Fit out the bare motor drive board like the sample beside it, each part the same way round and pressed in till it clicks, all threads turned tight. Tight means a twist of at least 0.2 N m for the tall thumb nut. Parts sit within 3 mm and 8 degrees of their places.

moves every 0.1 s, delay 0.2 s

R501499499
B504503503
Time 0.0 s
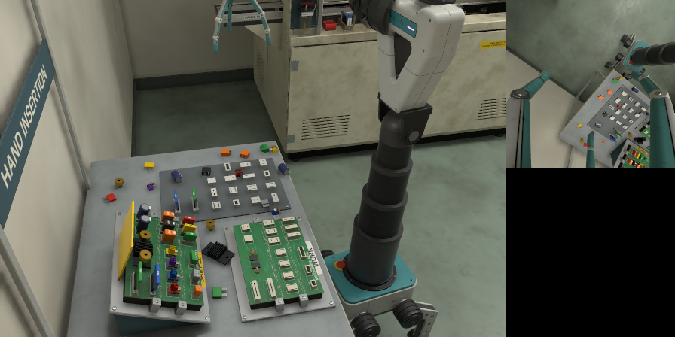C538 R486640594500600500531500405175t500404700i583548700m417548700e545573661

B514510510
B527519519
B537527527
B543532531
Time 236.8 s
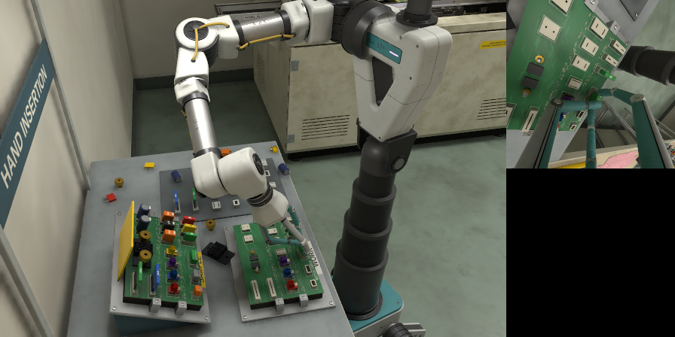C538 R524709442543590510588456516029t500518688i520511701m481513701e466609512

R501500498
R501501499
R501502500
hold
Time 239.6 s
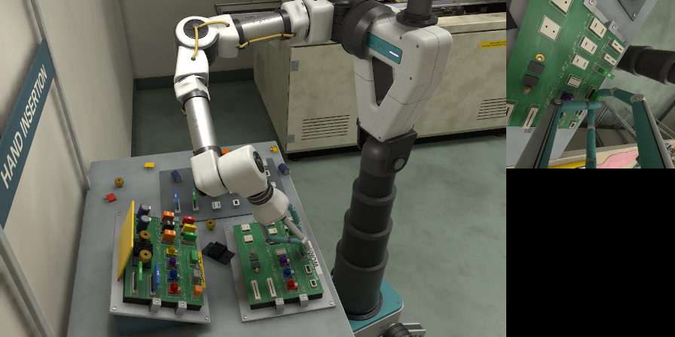C538 R524707442543590510588456516029t500518688i519511701m481513701e466609512

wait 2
R503498501499502506500
R504498501498503511500
R506497502498504515500
R507497502498504517500
R507497502498505517500e510462481
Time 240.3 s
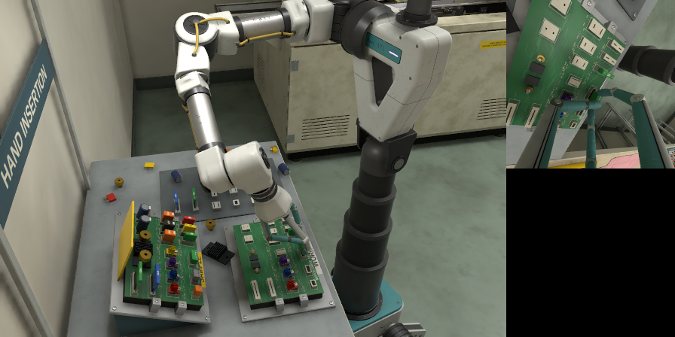C538 R524707442539592509591460515029t500518688i519511701m481513701e466606512

R506498502498504517500e512463479
R505500502498503512500
R503502501
R502503500
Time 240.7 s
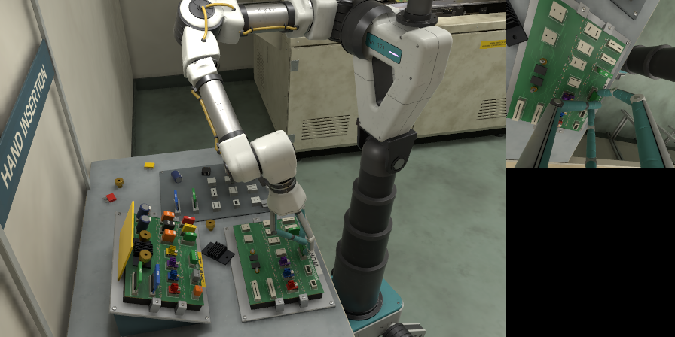C538 R524707442522597505597478511029t500518688i519511701m481513701e468595506

hold
R503501500
R504500500
R504500500
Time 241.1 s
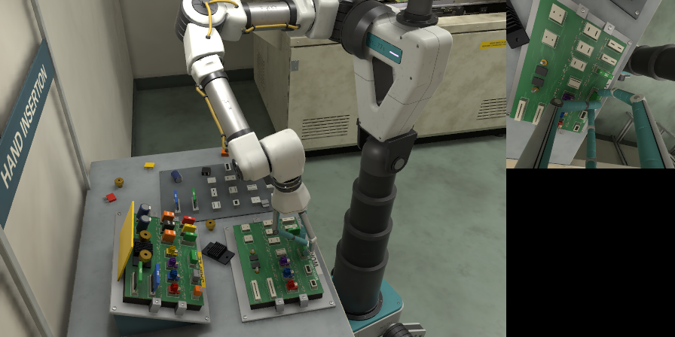C538 R524708443516599503598483510029t500518688i519511700m481513701e470592504

R504500500
hold
R502500500
R499501499501500494500
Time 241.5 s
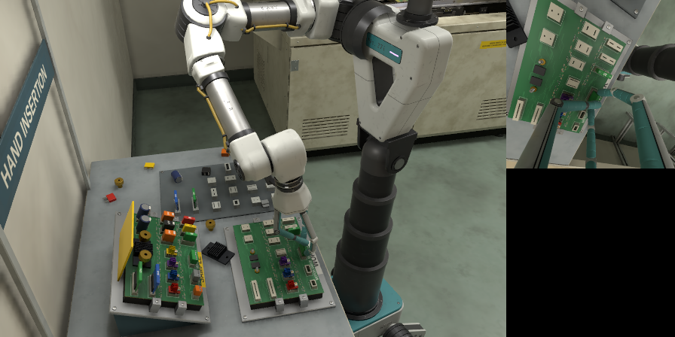C538 R525708443516599503598483510029t500518688i519511700m481513701e470592504

R496502499502500488500
R494503499503500483500
R493504498503500481500
R493504498503500479500
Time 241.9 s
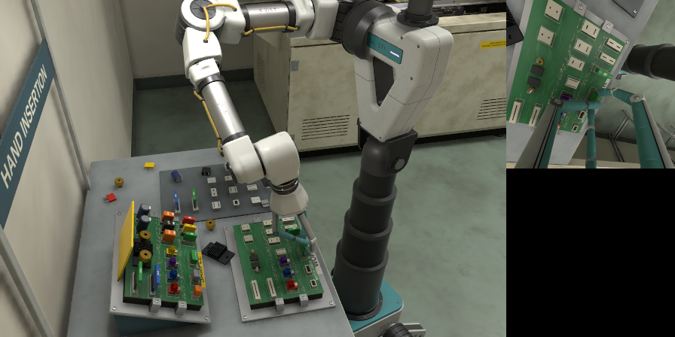C538 R525708443523597505597476510029t500518688i519511700m481513701e469595506

R493505498503500480500
R495503498
R498501499501501494500
R501499499500500500500
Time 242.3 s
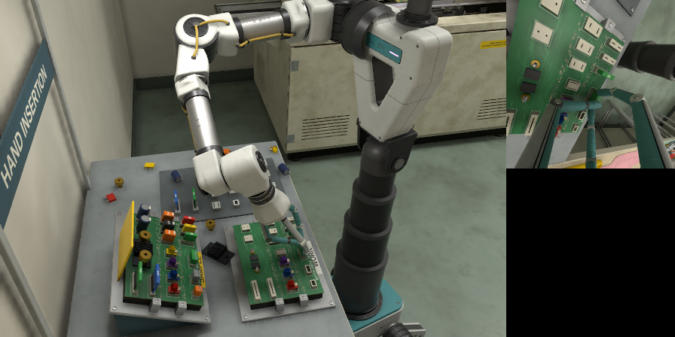C538 R524710443544589509589455508029t500518688i519511700m481513701e465608513

hold
hold
hold
R501500499
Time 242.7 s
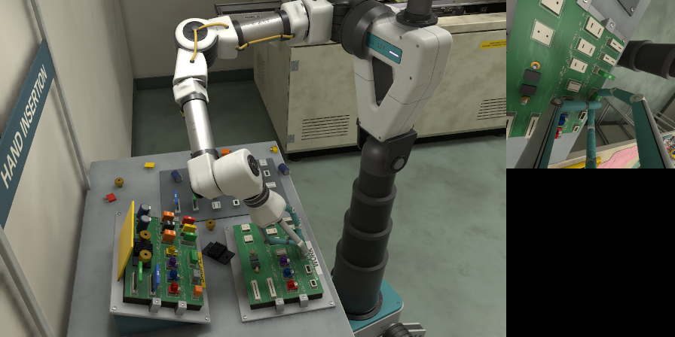C538 R523710442546588509588454508029t500518688i519511700m481513701e465610514

R501501500
R501502500
R501502500
hold
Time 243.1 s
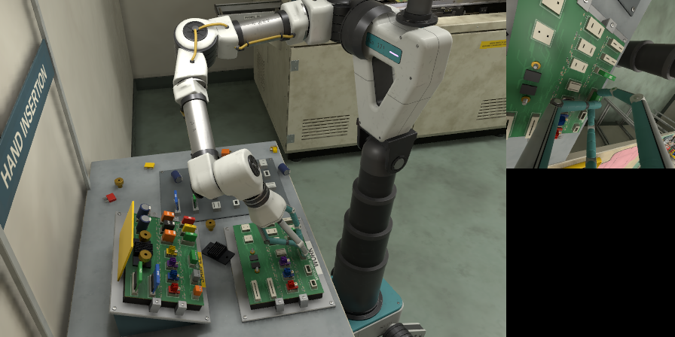C538 R523710442546589509588454508029t500518688i519511700m481513701e465610514

hold
Ri505503500m495503500
Ri506503500m494504500
R502500499i506503500m494503500
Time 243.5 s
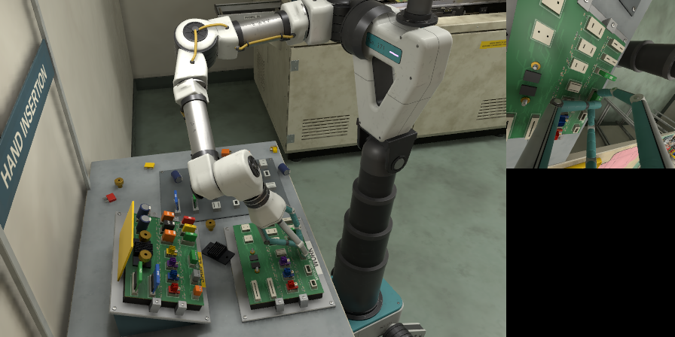C538 R523710442546589509588454508029t500518688i519511700m480513701e465611514

R502500499i504502500
Ri501501499m500499499
hold
hold
Rm500499500
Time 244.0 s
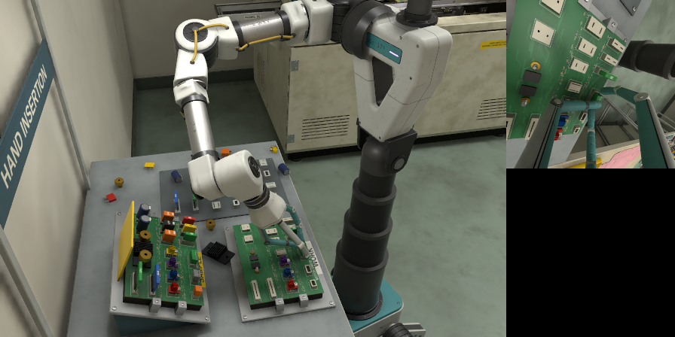C538 R523711442546589509588454508038t500518688i525514700m475515700e465611514

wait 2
R501501500
R501503500
R501505500
R501506500
R502507500t500497502
R502508500t500494504
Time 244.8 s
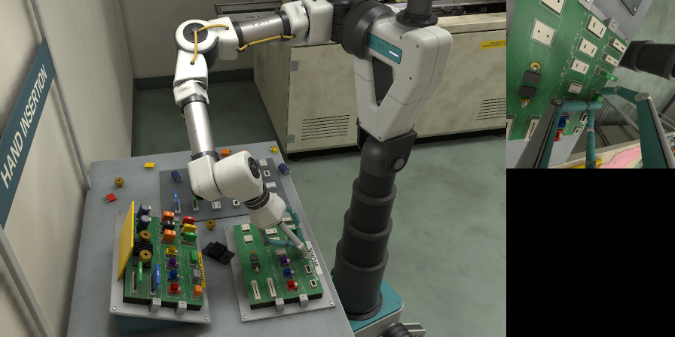C538 R523711442546589509588454508039t500519687i525514700m475514700e465611514

R503507500t500489507
Rt500484510
Rt500480511
Rt500477512
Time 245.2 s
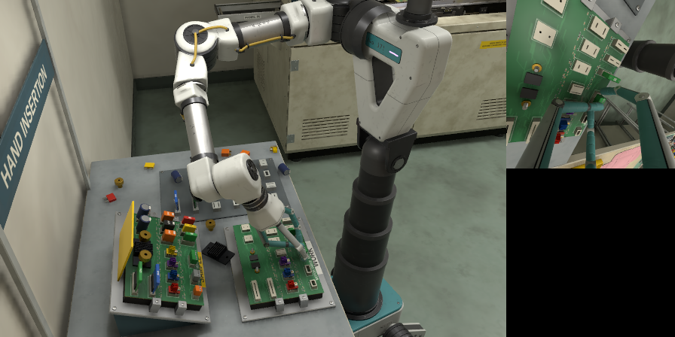C538 R523712442546588508588453508041t500522685i525514700m475514700e465612514

Rt500476512
Rt500476512
R502504500
R502499500
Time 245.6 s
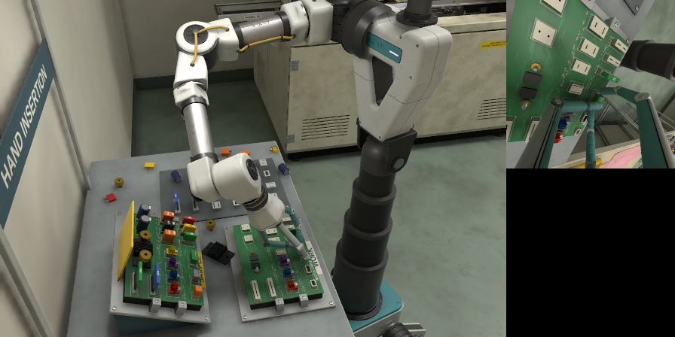C538 R523712442546588508588453508039t500519686i525515700m475514700e465612514

R500488500t500477511
R497472500t500478511
R494466504498494501500t500482508
R495470514495483501500t500498502
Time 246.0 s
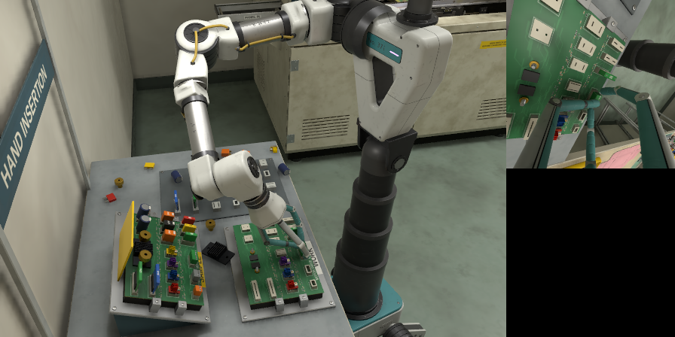C538 R524710442546588509588453508033t500510691i525515700m475514700e465612514

R499481523492473501500t500515493
R500491528490467501500t500518492
R501497529489465500500t500512493
R501499530490464500500t500506497
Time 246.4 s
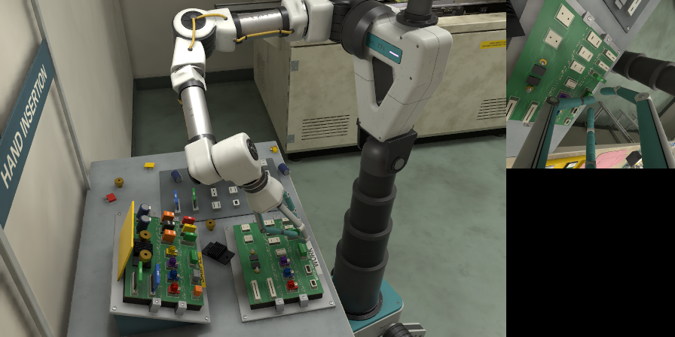C538 R522701447543589512585455527031t500508693i525515700m475514700e464606517

R501500530490464499500
R502501530491464499500e497498513
R502501530491464498500e497497514
R502501530492464497500
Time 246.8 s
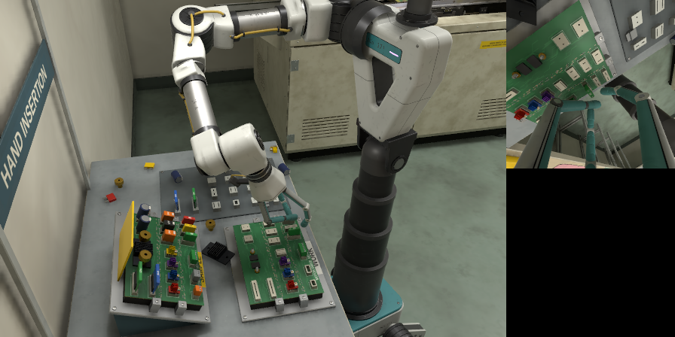C538 R521701457538591517567460563037t500517689i525515700m475514700e463605522

R501500530493464497500
R501500530493464496500
R501500530493463496500
R501501529494463495500
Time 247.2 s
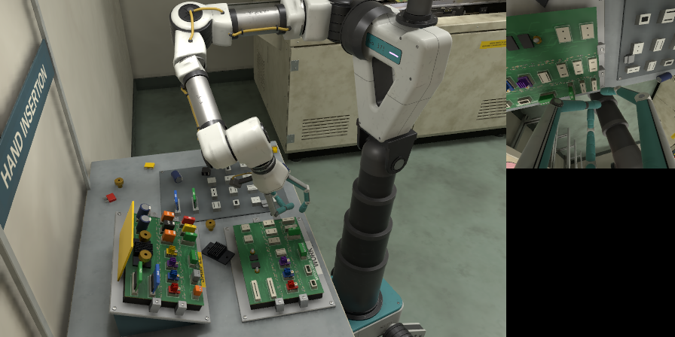C538 R520702466534592522540465585037t500517689i525515700m475514700e462605526

R501501529494463494500
R502501529495463494500
R502501530496464493500
R502501530496464493500e499500511
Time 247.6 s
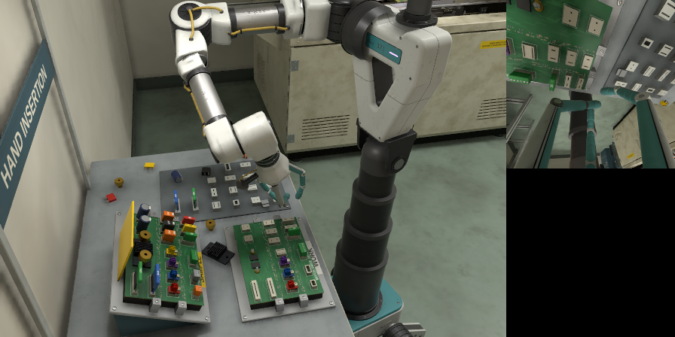C538 R520702477528592528496472596037t500517689i525515700m475514700e461605530

R502501530497464492500e499499510
R501501530497464492500
R501501530497464491500
R501500530498464491500
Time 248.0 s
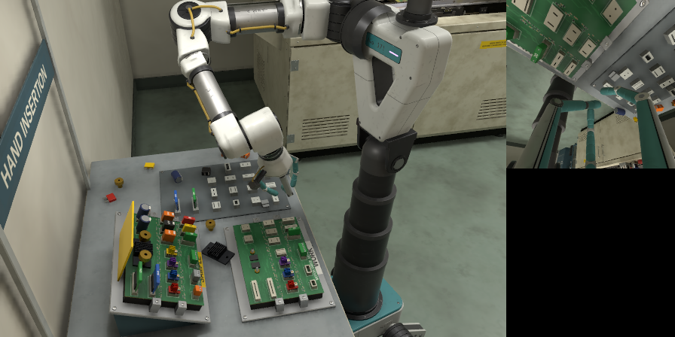C538 R520703487523591534456478587037t500517689i525515700m475514700e461606533

R501500530498464490500
R502501530499464489500
R501501530500464489500
R502501530500464488500e500500509
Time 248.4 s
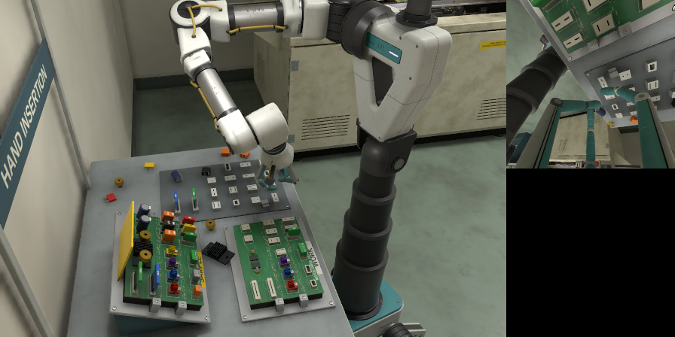C538 R519703497517590540424487563037t500517689i525515700m475514700e460606537

R501501530501465488500
R502501530501465487500
R501501530502465487500
R501501530502465486500
